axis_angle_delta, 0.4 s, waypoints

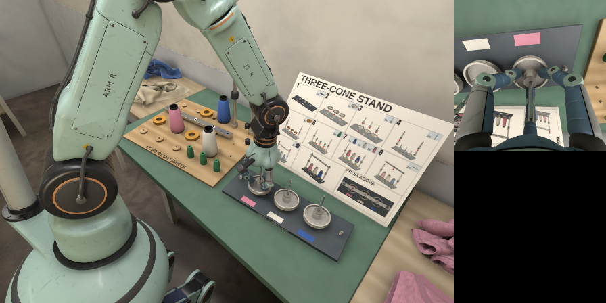R 317 -209 834, 1 0 -100, 65 76 0, 33, tips 0 -25 147, 22 12 146, -21 13 147. Base. Camera -157 -409 1397, 62 42 -66, 55 -84 -1

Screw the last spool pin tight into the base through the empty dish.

position: 0.0 0.0 0.0; rotation: 0.00 0.00 1.00 51.5; gripper: 3.4; thumb: 0.0 0.0 0.0; index: 0.1 0.0 0.0; middle: 0.0 0.0 0.0
base: 0.0 0.0 0.0
